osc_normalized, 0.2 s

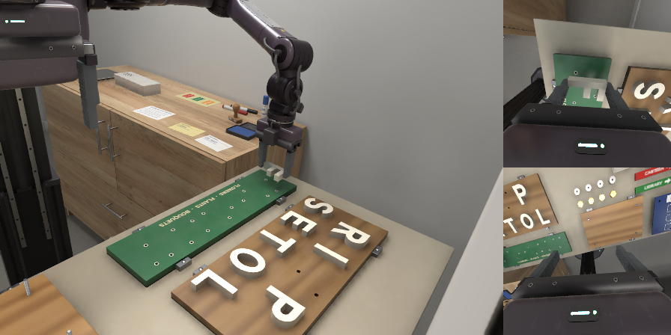R 435 -33 322, 0 0 -100, 0 -100 0, 110. L 280 513 52, 0 0 -100, 98 17 0, 69. Base. Camera 851 -98 479, -65 60 -46, 64 76 9

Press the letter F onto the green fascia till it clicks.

[0.003, -0.001, -0.001, 0.000, 0.000, 0.000, -1.00, -0.017, 0.007, -0.025, 0.000, 0.000, 0.000, 0.00, 0.000, 0.000, 0.000]
